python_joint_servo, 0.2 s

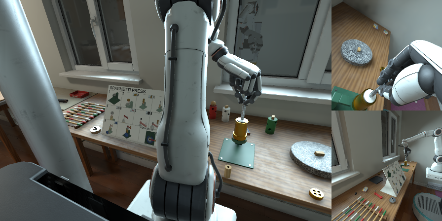R joints -11 9 102 -74 105 87, 546 -73 1087, 2 -12 -99, -16 -98 12, 0, tips 21 55 176, 34 72 178, 9 78 178, -14 61 79, -31 59 72. Torso joints 503. Base. Camera -169 -95 1397, 78 42 -46, 44 -90 -7
arm.servo_j([-0.189, 0.151, 1.777, -1.299, 1.836, 1.513])
arm.gripper.move(0.000)
arm.move_thumb(0.021, 0.055, 0.176)
arm.move_index(0.034, 0.072, 0.178)
arm.move_middle(0.009, 0.078, 0.178)
arm.move_ring(-0.014, 0.061, 0.079)
arm.move_little(-0.031, 0.059, 0.072)
torso.move(0.503)
base.move(0.000, 0.000, 0.000)

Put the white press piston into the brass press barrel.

arm.servo_j([-0.189, 0.152, 1.781, -1.296, 1.830, 1.518])
arm.move_thumb(0.020, 0.063, 0.174)
arm.move_index(0.033, 0.071, 0.177)
arm.move_middle(0.009, 0.072, 0.175)
arm.move_ring(-0.014, 0.062, 0.079)
arm.move_little(-0.030, 0.059, 0.072)
